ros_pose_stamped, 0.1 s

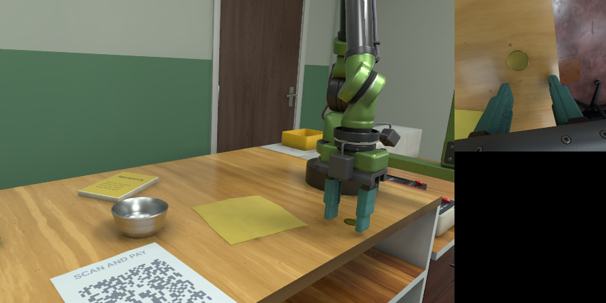R 218 144 24, -2 0 -100, 0 100 0, 48. Camera 731 423 264, -63 -74 -24, -76 65 3
pose: {position: {x: 0.2180, y: 0.1441, z: 0.0239}, orientation: {x: 0.001, y: -1.000, z: -0.001, w: 0.008}}
gripper: {position: 0.0482}

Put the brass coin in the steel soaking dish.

pose: {position: {x: 0.1945, y: 0.1381, z: 0.0260}, orientation: {x: 0.002, y: -1.000, z: 0.000, w: 0.016}}
